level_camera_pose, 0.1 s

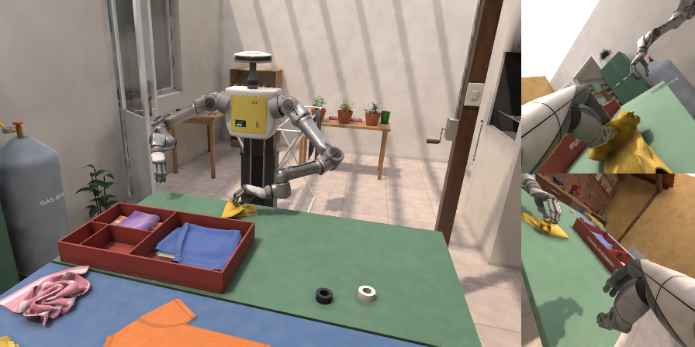R -500 693 1794, 7 97 -25, 25 -26 -93, 40, tips 14 23 134, 25 79 135, 7 79 136, -11 79 131. L -100 742 1618, -69 72 -7, 71 70 7, 2, tips 17 -43 134, 18 -61 136, 6 -60 136, -11 -53 131. Base. Camera 1595, 1 34 94, 100 -2 0
R375673698507597475525474407040t500500500i500500500m500500500r500500500 L475685654431572493571570507002t500500500i500500500m500500500r500500500 B500500500

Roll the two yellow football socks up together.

R375673699507597475525474407040 L476686655429570493570571508000t504468484i503522491m500511494r500501500
